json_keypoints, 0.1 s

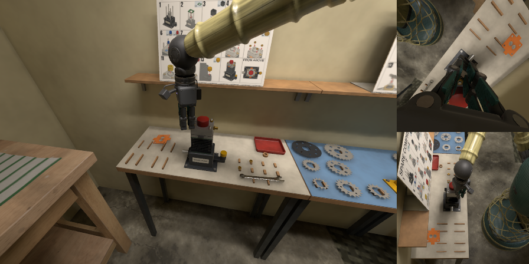R 609 53 220, 1 1 -100, 97 26 1, 12. Camera 139 2 508, 82 2 -57, 2 -100 0
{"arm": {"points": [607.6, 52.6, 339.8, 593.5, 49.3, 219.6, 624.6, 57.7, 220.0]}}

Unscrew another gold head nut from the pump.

{"arm": {"points": [599.3, 46.6, 340.6, 592.5, 41.4, 220.5, 608.0, 54.7, 220.8]}}
